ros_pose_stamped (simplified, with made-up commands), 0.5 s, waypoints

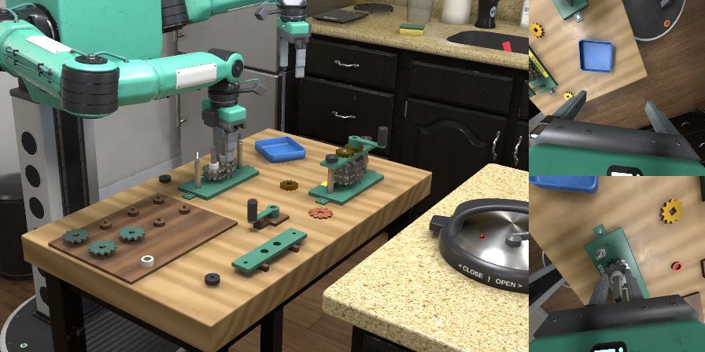R 467 23 66, 1 1 -100, 97 -25 0, 31. L 436 330 203, 1 -1 -100, -82 58 -2, 110. Base. Camera 1488 -1197 699, -55 74 -40, 80 60 1
right_pose: {position: {x: 0.4666, y: 0.0228, z: 0.0661}, orientation: {x: -0.791, y: -0.611, z: -0.006, w: 0.001}}
right_gripper: {position: 0.0309}
left_pose: {position: {x: 0.4357, y: 0.3296, z: 0.2030}, orientation: {x: -0.461, y: 0.887, z: -0.007, w: 0.004}}
left_gripper: {position: 0.1100}
base: {forward: 0.0000, left: 0.0000, turn_left: 0.000}

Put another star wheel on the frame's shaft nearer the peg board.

right_pose: {position: {x: 0.4672, y: 0.0188, z: 0.1143}, orientation: {x: -0.792, y: -0.611, z: -0.005, w: 0.001}}
right_gripper: {position: 0.0609}
left_pose: {position: {x: 0.4358, y: 0.3294, z: 0.2030}, orientation: {x: -0.461, y: 0.887, z: -0.007, w: 0.004}}
base: {forward: 0.0001, left: -0.0001, turn_left: 0.000}
